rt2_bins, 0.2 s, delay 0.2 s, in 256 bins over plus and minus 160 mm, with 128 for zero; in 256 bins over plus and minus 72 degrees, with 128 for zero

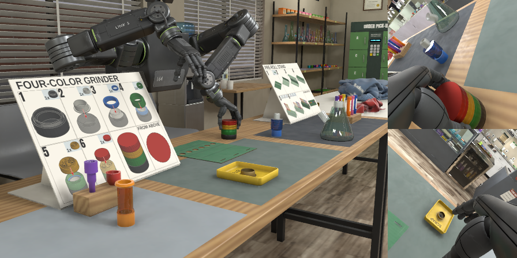R 455 -341 248, 0 0 -100, 100 0 0, 81, tips 13 -10 103, 18 89 104, 3 89 105, -11 90 102, -24 88 86. L 377 31 46, 0 0 -100, -66 -75 0, 51, tips 12 -8 104, 18 -72 105, 3 -72 105, -10 -67 103, -23 -69 92. Base. Camera 1129 -1309 319, -55 81 -18, 83 56 0

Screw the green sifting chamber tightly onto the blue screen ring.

0 128 128 128 128 128 128 0 128 128 128 128 128 128 128 128 128 128 128 128 128 128 128 127 128 125 127 129 86 141 128 128 128 128 128 128 128 128 128 128 128 128 128 128 128 128 128 128
